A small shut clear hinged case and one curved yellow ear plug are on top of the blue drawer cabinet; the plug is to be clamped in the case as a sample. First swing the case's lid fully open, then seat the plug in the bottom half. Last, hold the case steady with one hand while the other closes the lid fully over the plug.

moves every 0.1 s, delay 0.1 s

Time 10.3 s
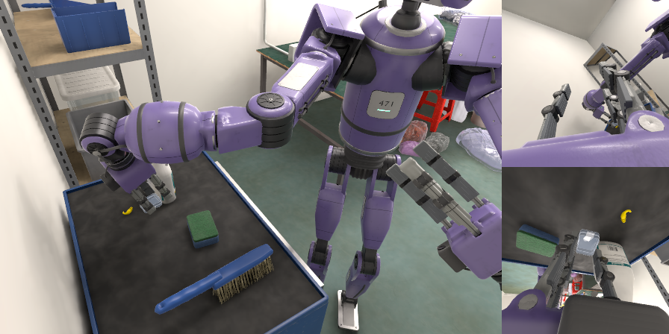C538 R434639408511592538428480567036e512584400 L559575348435454560541544580062e651617377

R493442491525478515500
R492440490525479517500
R492438490526480518500
R493436490526481520500e531513493
R493435489525482521500e530517495
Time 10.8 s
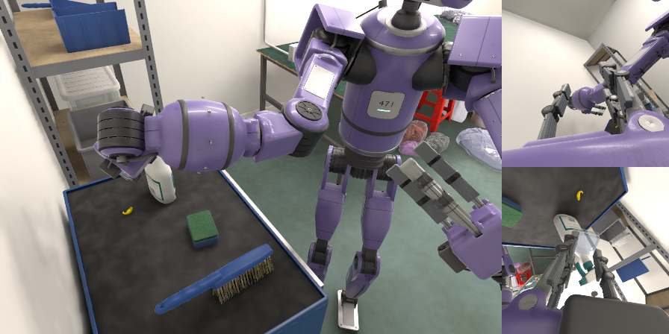C538 R430605403464561570425437517036e528588395 L559575348435454560541544580061e651617377

R495433488524483522500e526521497
R496433487525483522500e523526500
R497431486525483522500e520528503
R498432486525483522500e516530505
R500434487526483522500e513532507
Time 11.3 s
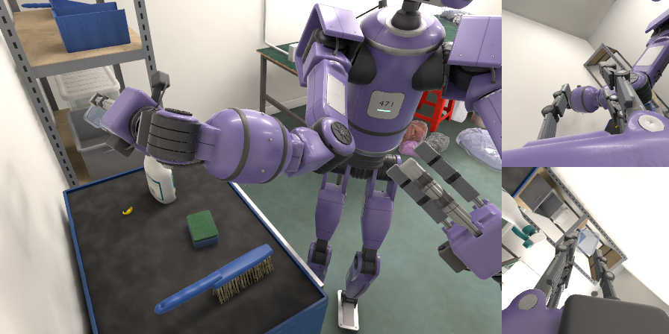C538 R428568396427506568459417463036e540600395 L559575348435454560541544580061e651617377

R501437487527483521500e509533510
R501441487528484519500e503533512
R502448487529484518500e499533513
R503455488530484518500e496532514
R506462490531485517500
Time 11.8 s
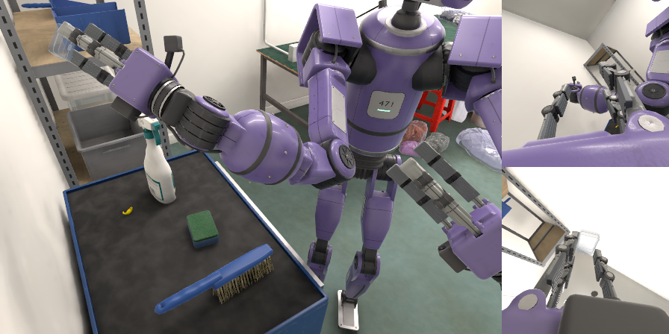C538 R429536388418452531504441419036e541616400 L559575348435454560541544580061e651617377

R508469492531486516500
R511476493531486517500
R515481494531486517500
R520487494530487518500
R526490494529488520500
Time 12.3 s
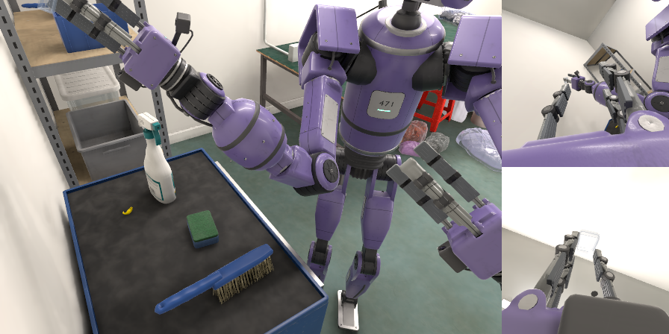C538 R436521384437427475537500407036e531628409 L559575348435454560541544580061e651617377

R532495493529488521500
R537498492528489523500
R543502491526488525500
R546506490526488526500
R548510489525488527500
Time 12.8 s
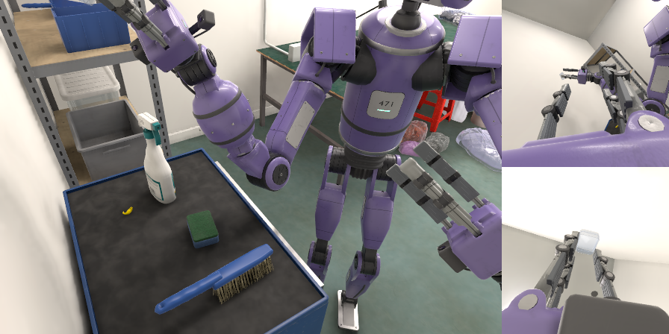C538 R455520379478434428541560432036e500638434 L559575348435454560541544580061e651617377

R550514490523487527500
R550519491522485527500
R549522491521484528500e463476530 L499500500
R548524493520483528500e470472520 L497498503
R547527494519482528500 L494496506
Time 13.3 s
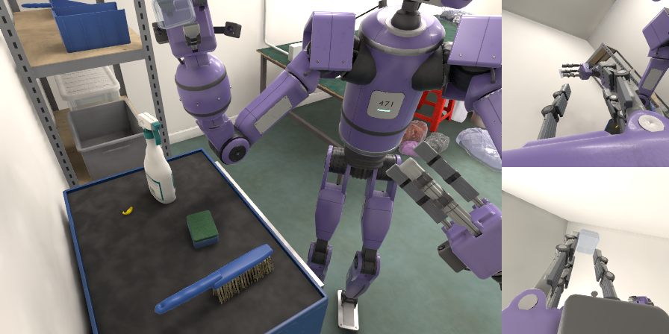C538 R482529374525469408512595471036e478628452 L559575348435454560541544580061e651617377

R546528497517480527500 L490492509
R545530498517479526500 L486491512
R544530499516477525500 L484489514
R543531500514475524500e492468485 L484488515
R543532501513474523500e498471478 L484488515
